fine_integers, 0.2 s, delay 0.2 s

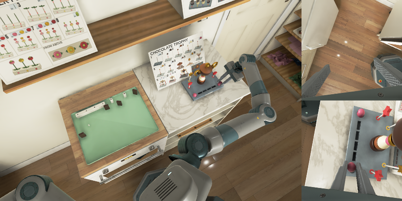R 84 -843 950, 25 13 -96, 84 -53 15, 24. L 560 553 1071, 0 0 -100, 0 -100 0, 128. Base. Camera 119 8 2063, 25 -38 -89, -85 -52 -2
8354,-84334,95041,26975,15249,4477,2400,55982,55300,107135,-31401,12,44,12800,0,0,0

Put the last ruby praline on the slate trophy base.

8729,-86439,94175,26950,15112,4258,1718,55941,55375,107153,-31412,10,15,12800,6,2,2
